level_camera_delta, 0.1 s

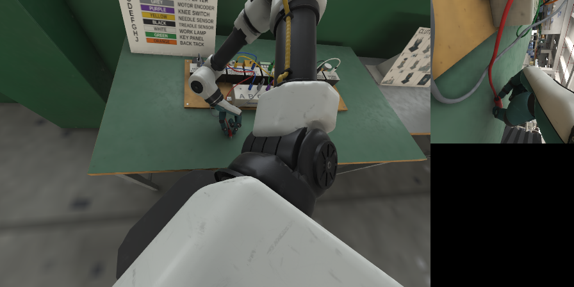R 126 511 285, 14 72 -68, 98 0 21, 8, tips 15 30 124, 15 63 125, 7 44 75, -10 40 66, -21 39 60. Base. Head -50 60. Camera 524, 11 91 40, 99 -12 0

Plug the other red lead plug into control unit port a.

R500500500500500500501t500500500i500500500m500500500r500499499l500501499 E500500
